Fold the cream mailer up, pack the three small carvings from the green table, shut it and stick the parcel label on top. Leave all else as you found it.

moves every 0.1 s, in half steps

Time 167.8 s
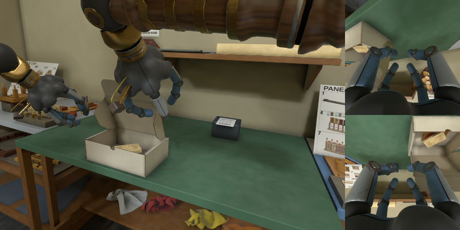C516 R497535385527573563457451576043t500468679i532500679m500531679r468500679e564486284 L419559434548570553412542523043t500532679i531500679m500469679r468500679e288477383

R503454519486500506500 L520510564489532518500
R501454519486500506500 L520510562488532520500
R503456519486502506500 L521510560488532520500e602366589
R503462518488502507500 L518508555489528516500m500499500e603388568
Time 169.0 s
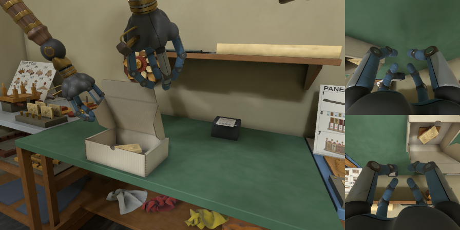C516 R497518394520587545461465585043t500468679i532500679m500531679r468500679e564476299 L427565461544588519422527557044t500532679i531500679m500468679r468500679e338422415

R499488504 L507502510499506504500
R499490502498500501500 L506504508497506503500
R498484508495500503500 L510506517496512507500
R494474515491500504500 L519508530492520512500
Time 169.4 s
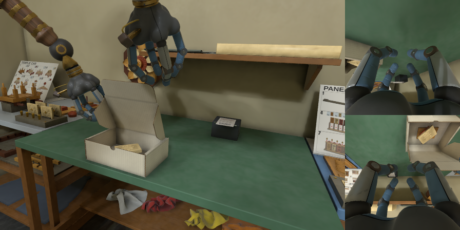C516 R497515395518589542462467586043t500468679i532500679m500531679r468500679e563474301 L430566465540591513426525562044t500532679i531500679m500468679r468500679e335430415

R487472523486500506500e488474551 L535512531491528516500
R477478531483500508500e480474563 L556514514491530516500
R463486535481500507500e473468573 L576514488491530516500
R450494536481500507500e472450577 L591512465491530516500
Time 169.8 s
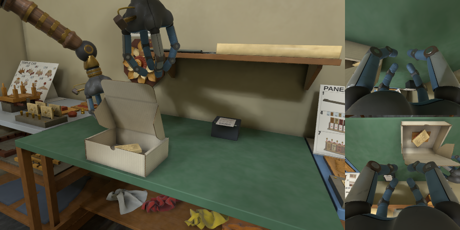C516 R490512402514595529463478590043t500468679i532500679m500531679r468500679e559468314 L442570466530595497439522576044t500532679i531500679m500468679r468500679e346445416

R442502538483500510500e461458578 L597512450491528516500
R439504539483500510500e452482574 L598512447493528517500
R439504539483500510500e448496568 L600514447493528517500
R439504539483500508500 L599512449491528516500
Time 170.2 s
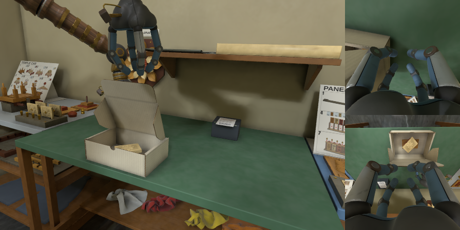C516 R477513411507599515465488593043t500468679i532500679m500531679r468500679e550462330 L464573455516597485454521586044t500532679i531500679m500468679r468500679e373451415

R444506536483500508500 L593514451491526516500
R454504531488500507500 L576510457494520513500
R465502521493500504500 L555506468498514508500
R481500507497500503500 L525500484499508504500
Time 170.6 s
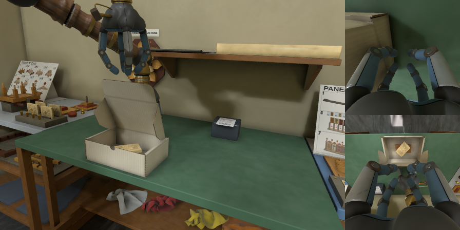C516 R468514417504600506465496594043t500468679i532500679m500531679r468500679e539462341 L479576447506597478465522591044t500532679i531500679m500468679r468500679e397460407

hold
hold
R498498499
hold
Rt500501500i498500500m500499500r502500500
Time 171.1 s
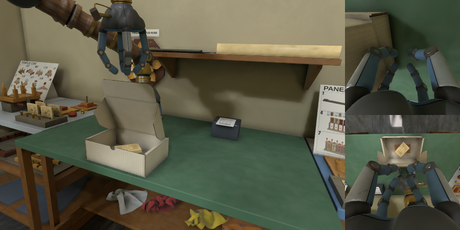C516 R468514417503600506465495594043t500468679i532500679m500531679r468500679e539462341 L479576447505597478465522591044t500532679i531500679m500468679r468500679e399461405

R501504502t500507500i493500500m500493500r508500500 L497498495
R504510507498498499500t500511500i488500500m500489500r513500500 L496496493e505498495
R506516510t500512500i488500500m500488500r513500500 L494496490502498501500
R506516510498500501500t500511500i488500499m500488500r512500499 L494498492
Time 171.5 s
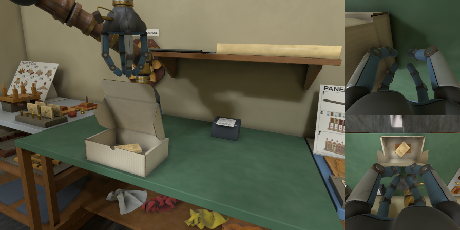C516 R469516418503600505464496593027t500477679i524500679m500524679r477500680e538463341 L479576447505598479465522591044t500532679i531500679m500468679r468500679e398459406

R500516500t500505497i491500495m500492496r509500495 L496498493500498500500
R494516486t500501500i498500499m500498499r502500499e501506496
R488516476502500499500t500502500i497500499m500497499r503500499
R485514471507500498500t500512495i485500492m500484492r516500492
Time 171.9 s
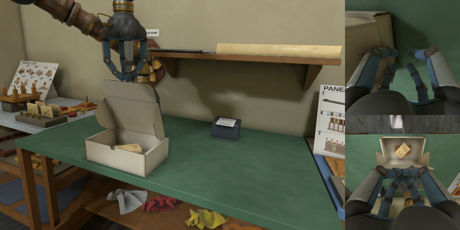C516 R468520417503600505465496593011t500485678i515500677m500515678r486500678e539465340 L478576446505598479464522591044t500532679i531500679m500468679r468500679e398459407

R484518467512500495500t500521487i471500480m500470480r530500480
R484522462517500490500t500521486i470500478m500469477r531500477 L497498497i501500500
R483522464524500488500t500517489i474500482m499474481r526500481
R483520470529500485500t500510493i483501489m500482488r517500488
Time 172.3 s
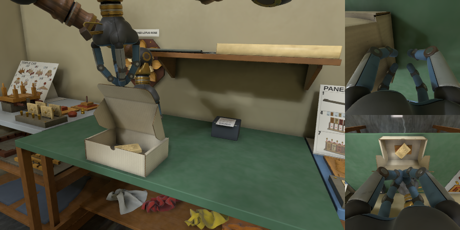C516 R465524410509598518464486592000t500490676i510500675m501510676r491500675e542468336 L478576446505598479464522591044t500532679i531500679m500468679r468500679e398459407

R486520475533500484500t500493503i508501504m501507503r493501503e511512484
R488520478535500485500t500496502i504501502m501503501r497501502e510510486
R489524478535500485500t500498501i500501500m501499499r501501500
R491532479533500484500t500507495i487500492m500485491r514500491 Li502499501
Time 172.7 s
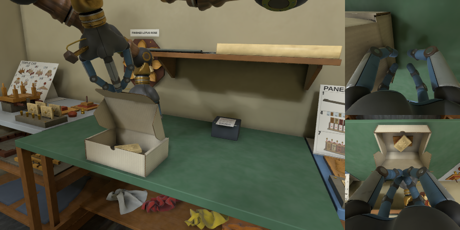C516 R463527406519588542461467586006t500488676i512501676m501514677r488501677e544471333 L478576446505598479464522591044t500532679i531501678m500468679r468500679e398459407

R491540481534500483500t500515491i477500484m500474483r525499483 Li503499501
R492544485536500483500t500517489i474500481m500472480r527499480
R494546490533500486500t500518488i473500479m500471478r528499478
R497548495529500487500i473500480m499471479r528499479e487522501 Li503498501
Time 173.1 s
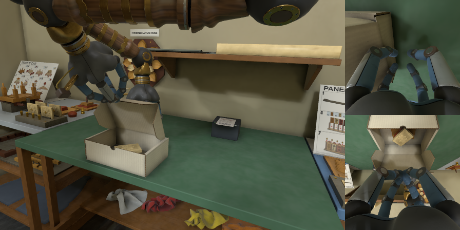C516 R462534404528574561457453577001t500491675i510500675m501511675r491501675e542477332 L478576446505598479464522591044t500532679i531501679m500468679r468500679e398459407

R498548501522500489500t500517489
R500546506517498492500
R502540507512498493500i474500481r527499480
R503522505507500498500m499472480 Li503498501
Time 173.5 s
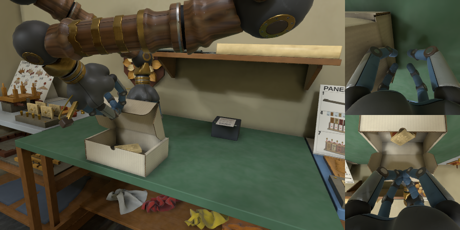C516 R463545405533561572453445569000t500491675i509500674m501511675r491501675e539481332 L478576446505598479464522591044t500532679i531500679m500468679r468500679e398459407

Rt500516489i475500482m499473480r526499480
Rt500516490i476500483m499474482r526499482
R498500499t500512492i480500486m499478485r521499485
R501510502502500499500t500506496i488501493m499486492r513498492
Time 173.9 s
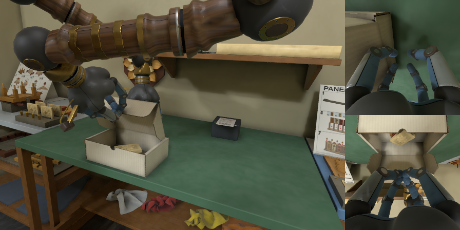C516 R463545405533561572453444568001t500490675i510500675m501511676r491501676e539482332 L478576446505598479464522591044t500532679i531500679m500468679r468500679e398459407

R502520507505500497500t500501499i497501498m499495497r504498497 L497498495i504498501
R503518505t500496502i504501502m499502501r497498501
Li504497501
hold
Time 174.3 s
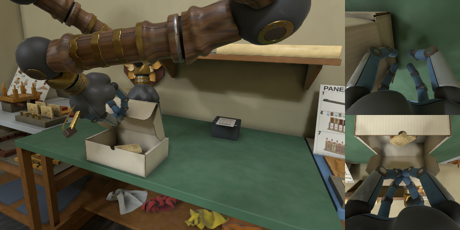C516 R463549406533559574453443567006t500486677i513500677m500512677r488500677e538483332 L478576446505598479464522591044t500532679i531500679m500468679r468500679e397459407

R498498499t500503498i495501497m500496497r505499497
Rt500512493i483501489m500484489r517499489
Rt500519487i472501480m500473480r528500479
Rt500511492i482501488m500482488r519500487
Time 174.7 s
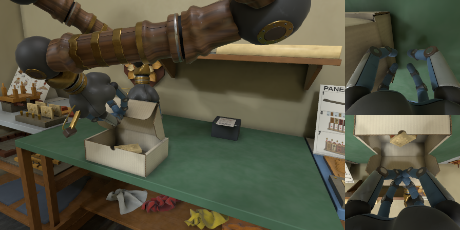C516 R463548406533559574453443567001t500489675i510500675m499510674r490499675e538483332 L478576446505598479464522591044t500532679i532500679m500468679r468500679e397459407

Rt500504497i492500495m500491495r510499494
Rt500498501i501500501m501500501r501499500
R497490495496500501500t500495501i504500501m501504501r497499501 Li502498500
R494472490488500505500t500484503i516500503m501517503r484499503
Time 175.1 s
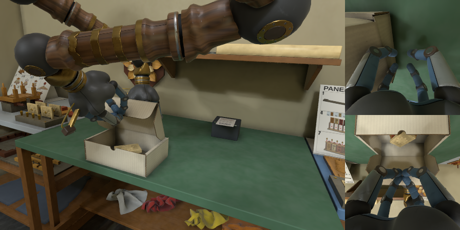C516 R463548406533560573453444568006t500486676i512500676m500512676r488499676e538483332 L478576446505598479464522591044t500532679i533500679m500468679r468500679e397459407

R494454486483500510500t500478501i529500503m501530503r470499503e517474499
R496442486478500512500t500474501i530500503m500531503r469500503
R497438495473500513500t500482500r473501501 Li501499501
R501438504470500512500t500490501r486501501
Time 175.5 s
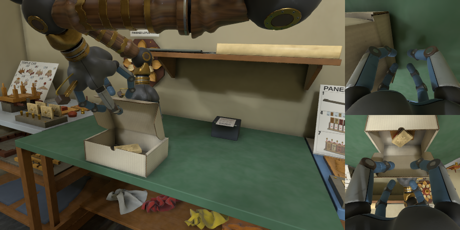C516 R462536403527575560457453578068t500456678i544500679m500544679r454499678e542477331 L478576446505598479464522591044t500532679i534499679m500468679r468500679e397459407

R506442514470500512500t500497501i503500500m500503500r496501500e512464508 Li499500501
R509448521469500514500r502500501
R511460528469500514500t500501500m500499500r503500500
R515480535471500513500i499500500 Li499501499
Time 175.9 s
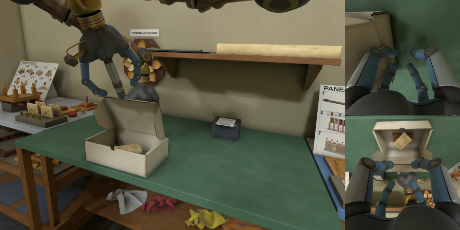C516 R464526408519590540461469587071t500455679i545500679m500545679r454499679e544471333 L478576446505598479464522591044t500532679i533499680m500468679r468500679e397459407

R519496543473500513500t500501500r502501500 Li499501499
R521502545473500513500
R519502543476500512500e489486518
R518502540478500511500
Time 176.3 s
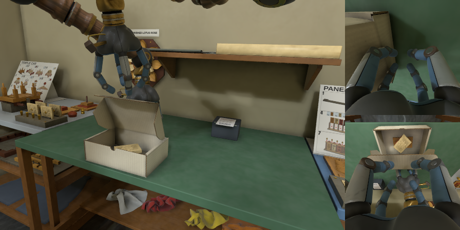C516 R468527417510597522463483592069t500456679i544500679m500545679r456500679e542468336 L478576446505598479464522591044t500532679i532500679m500468679r468500679e397459407

R512500530483500508500
R505498512493500504500
R500498500
hold
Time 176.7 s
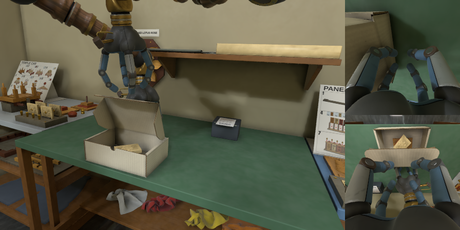C516 R470528420507598516464488592069t500456679i544500679m500545679r456500679e540467338 L478576446505598479464522591044t500532679i532500679m500468679r468500679e397459407

hold
R495510488500498500500
R491524479
R488532476500498500500
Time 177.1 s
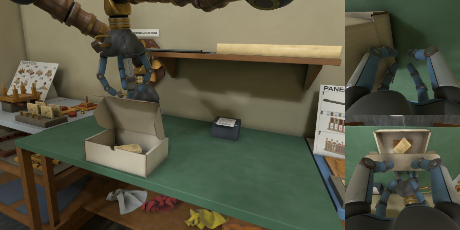C516 R469531418507598516463488592069t500456679i544500679m500545679r456500679e541469337 L478576446505598479464522591044t500532679i532500679m500468679r468500679e397459407

R490534476
R493536481
R494538486502500499500e498518493
R494542490505500497500e498518493
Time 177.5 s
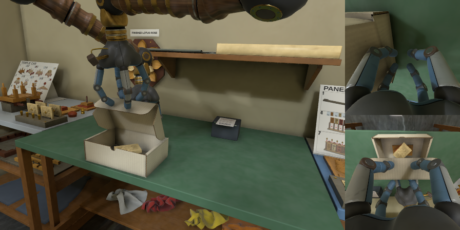C516 R467538414507598517462487592069t500456679i543501678m500545679r456500679e541474334 L478576446505598479464522591044t500532679i532500679m500468679r468500679e397459407

R494542490505500497500e498520491
R493542488i502499501m500499500
R492546483501498498500i503499501
R491548481502500499500i503500501m503497500r503496499
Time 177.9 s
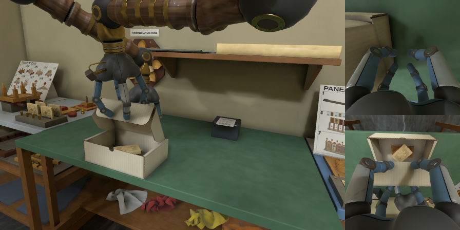C516 R466547412508598520462485591072t500456679i544499679m496547679r453502679e541478332 L478576446505598479464522591044t500532679i532500679m500468679r468500679e397459407

R489546480504500499500
R489546478507500496500m506495499r504496499
R491542479512500493500r503497500
R491540479517500490500i499501500r503497500e500520485
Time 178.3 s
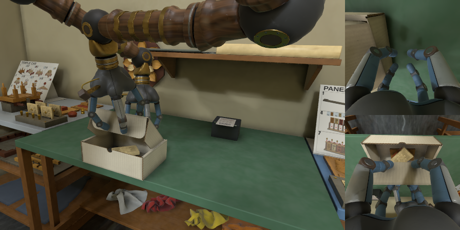C516 R465555409511596526462480590072t500453679i546499679m499545679r455500679e541484328 L478576446505598479464522591044t500532679i532500679m500468679r468500679e397459407

R491542479520500489500t500503499m504496500
R491542479519498491500t500504499
R493540481517498492500i498501499
R495526488510500494500t500505499m504497500
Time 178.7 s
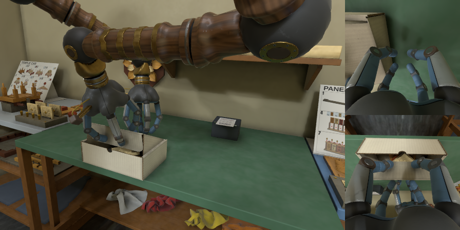C516 R463564405517589542460468586071t500453680i546499679m500545679r456500679e541489324 L478576446505598479464522591044t500532679i532500679m500468679r468500679e397459407

R497512495503500497500i497501499m504497499
R500504500t500506498
hold
hold
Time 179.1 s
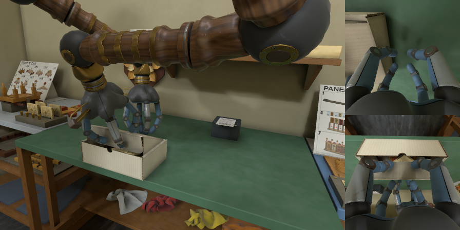C516 R463564405518589543460467585070t500454679i545500679m500545679r456500679e540490324 L478576446505598479464522591044t500532679i532500679m500468679r468500679e397459407

R496502493484502506500t500506498i497501499m504496499
R494504484471504513500
R492506483467502514500e494494513
R492510485465502515500e491494516
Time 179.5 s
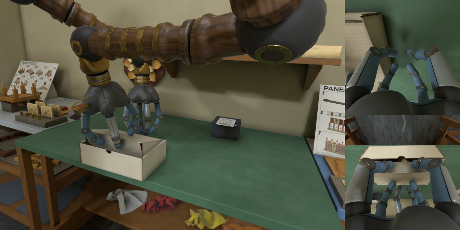C516 R462565402512596526464480591070t500456679i545499679m499546679r454502679e540490325 L478576446505598479464522591044t500532679i532500679m500468679r468500679e397459407

R495514488465502515500i497503499m504495499r504495499
R496520491467500516500r505493499
R496524493473498513500m507492499r507491499
R497526495479500509500i493503498m504494498r507493498
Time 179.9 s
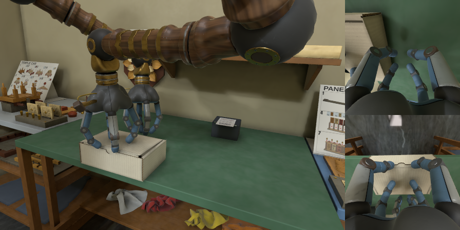C516 R461569400503600507465494593064t500458678i545500678m503542678r455499679e538490327 L478576446505598479464522591044t500532679i532500679m500468679r468500679e397459407

Rt500505498i491500497m499494497r508501497
R499510498495500503500t500497502i500500501m497503501r500501501
R501508498t500496502
Rt500495502r497501502
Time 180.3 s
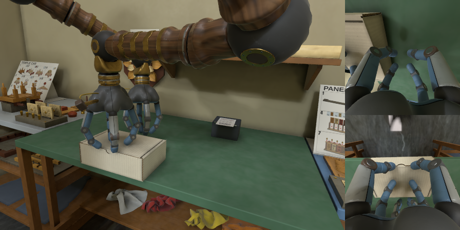C516 R461569400501600504465497594062t500460678i543500678m500542678r458500678e537491327 L478576446505598479464522591044t500532679i532500679m500468679r468500679e397459407

L498496499
R503510505t500494502i502499502m499503501r496501502 L498490501
R507512512t500493502 L496484505502500499500
R511512520501500498500t500493502i503500502r495501502 L495478509505500497500
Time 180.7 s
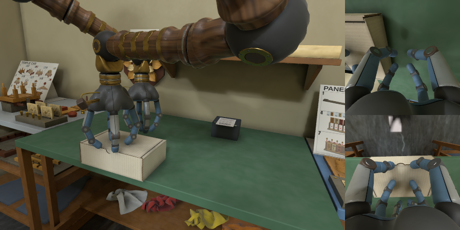C516 R461569401500600503465498594068t500456679i544497679m500544679r458499679e536491328 L478573447506598480464521591044t500532679i532500679m500468679r468500679e396458408

R514514525m500503500 L494474513505500497500
R517514528i501504501m500502500r495502501 L494472515505500497500
R515514527i500505501e493494510 L496470515
R515514527i500506501e493494510 L496470515504500499500
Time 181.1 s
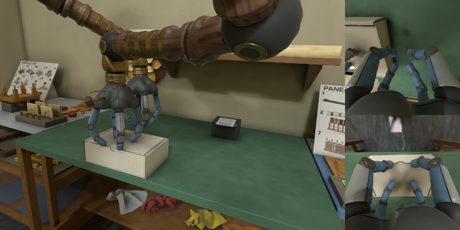C516 R463569406500600502465499594071t500454679i545496679m500545679r456499679e535489330 L477568450508598483464519591044t500532679i532500679m500468679r468500679e393453410

R514514525t500498501i500507501r495502501e493496509 L494472513504500499500
R512514518t500499501i500508501 L496482507502500499500
Ri500509501m500500501
Ri500508501m501500501
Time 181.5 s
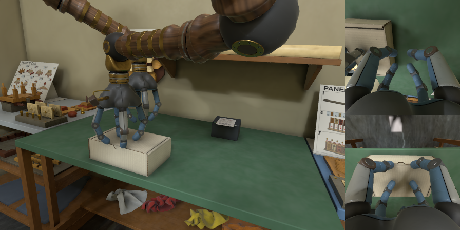C516 R465569409501600502465499594070t500455679i544499679m499545679r454500679e534488332 L476564452508599485464517592044t500532679i532500679m500468679r468500679e391450411

hold
R504510501t500502500i500504500m501497500r501500500 L496498499t500497500i497500500m500502500r502500500
R511494497t500508500i501500500m501491500r509499500 L484494500500492500500t500492500i491500500m500508500r508500500
R522472494t500505500i499499500m500495500r506499500 L470488502501482502500t500488500i488500500m500511500r511500500e476484510
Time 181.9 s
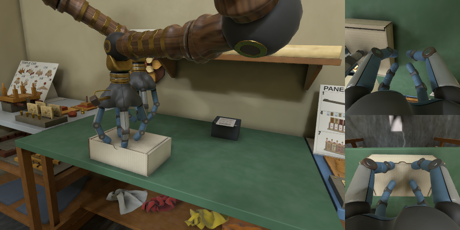C516 R467568409501600502465498594061t500460679i544502679m500541679r458500679e535488331 L474564452508599486460517590034t500526679i527500679m500472679r472500679e389449412

R541450495504494493500t500511496i481498494m500484494r517499494 L458482503501474502500t500490500i489500500m500512500r512500500e469470514
R561444498506488487500t500521490i465499485m500470485r530500485 L454480500501470502500t500495500i494500499m500505500r505500500
R581460508507484481500t500503501i500499501m500497501r503500501 L457486498501472502500t500499500i498500499r502500500
R591478517508480477500i507500506r493500506e530454496 L464490494499474504500t500495498i493500497m500506497r506500497
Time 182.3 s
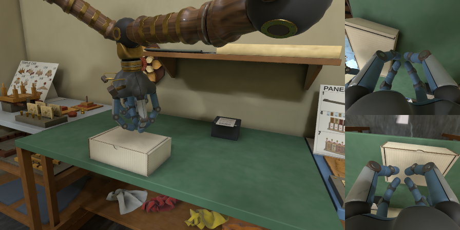C516 R482559410511599508456498590033t500471676i527500674m500525675r474500674e543480328 L465561452509599489442515580019t500519679i519500679m500480679r480500679e380441415

R597486523509476476500t500499501i500500502m500500502r500500502e527452499 L468492495499476504500t500499500i499500500m500503500r503500500
R597486525509476474500t500497501i503500502m500505502r496500502e526456495 L468494495501476504500t500498498i497500498m500504498r504500498
R597486523509476474500e526460491 L468492495501476502500t500502501i502500501m500499501r500500501e473496507
R594484520509476474500e526462489 L468492495501476502500e467506505
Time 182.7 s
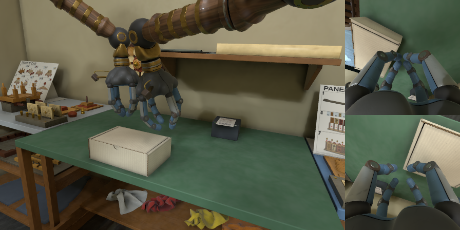C516 R504556417527594518440502580045t500467678i532500678m500532678r468500678e550470326 L458560452509599491427513568014t500517678i516500678m500483678r483500678e373436416

R590486519509478474500t500499501r497500501e522466489 L466494495501476502500
R583490521509478474500e517470492 L471492494499476502500
R572496524509476474500 L474492495499476504500
R561502526509476474500 L475498493501474504500
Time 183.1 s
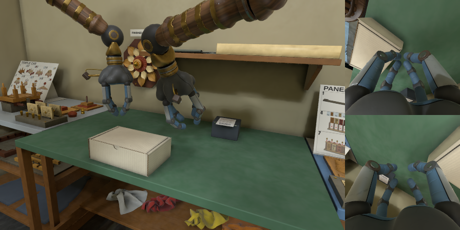C516 R522555423540586531428510568047t500466679i534500678m500533679r467500679e555463323 L452559451508599493416511553016t500518679i517500678m500482679r483500679e367433417

R551504525511476474500e499494504 L477498492501474502500e483504501
R543508525511476474500e502492501 L478498490501476502500e478516504
R537510525511476474500e498494506 L478498490499474504500
R535512524509476474500 L480498490499474504500
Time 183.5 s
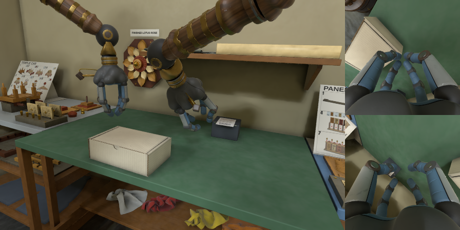C516 R532556429549574545419520555047t500466679i534500678m500533679r467500679e556460323 L448559449507600494407508535016t500518679i517500678m500482679r483500679e362432417

R532514526509476474500 L482498491501474502500
R532516526511476474500 L482500491501474502500
R530516525511476476500 L482500489501474504500e494506500
R528516527509476476500 L482498489501474504500e489514501
